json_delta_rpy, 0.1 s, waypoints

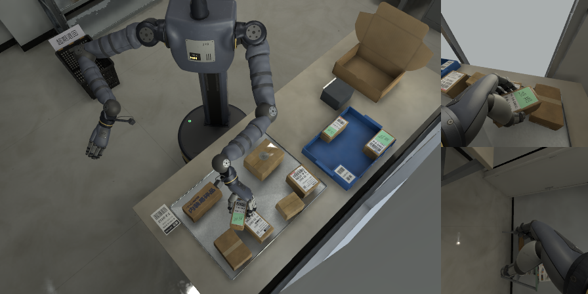R 498 -453 124, 4 -59 -80, 100 8 0, 83, tips 15 -3 124, 21 95 126, 4 96 125, -12 96 122, -28 97 106. L 758 218 156, 56 -11 -82, -18 -98 0, 50, tips 15 -14 124, 21 -80 125, 4 -79 126, -13 -78 121, -27 -83 109. Base. Camera 1144 240 1426, -47 -9 -88, -10 99 -4

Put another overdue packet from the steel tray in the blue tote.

{"right": {"position": {"x": -0.3, "y": 0.0, "z": -0.2}, "rotation": {"roll": 0.5, "pitch": -0.1, "yaw": 0.5}, "thumb": {"thumb_x": 0.1, "thumb_y": 0.1, "thumb_z": 0.0}, "index": {"index_x": 0.0, "index_y": 0.2, "index_z": 0.0}, "middle": {"middle_x": 0.0, "middle_y": 0.2, "middle_z": 0.0}, "ring": {"ring_x": 0.0, "ring_y": 0.2, "ring_z": 0.0}, "little": {"little_x": 0.1, "little_y": 0.3, "little_z": 0.1}}, "left": {"position": {"x": -9.4, "y": 40.6, "z": 4.3}, "rotation": {"roll": 0.0, "pitch": 0.0, "yaw": 7.3}, "grip": 0.37, "thumb": {"thumb_x": 1.1, "thumb_y": -26.2, "thumb_z": -5.6}, "index": {"index_x": -0.4, "index_y": 15.4, "index_z": -2.6}, "middle": {"middle_x": -0.5, "middle_y": 8.8, "middle_z": -2.0}, "ring": {"ring_x": 0.2, "ring_y": 4.0, "ring_z": -0.4}, "little": {"little_x": 0.0, "little_y": -0.6, "little_z": -0.1}}}
